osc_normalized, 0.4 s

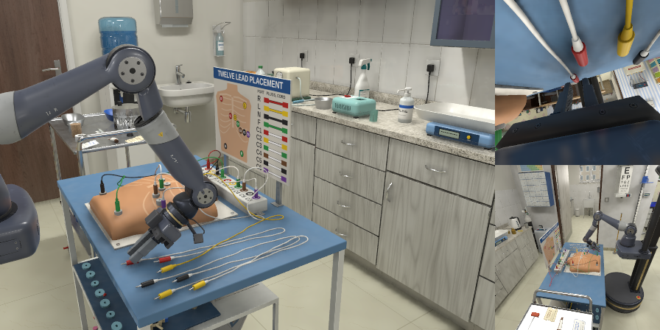R 365 -77 26, -78 13 -62, -16 -99 -1, 21. Base. Camera 110 -986 563, 51 80 -32, 84 -54 -1

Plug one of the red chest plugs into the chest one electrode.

[-0.002, 0.001, -0.063, -0.005, 0.001, 0.001, 0.61, 0.000, 0.000, 0.000]
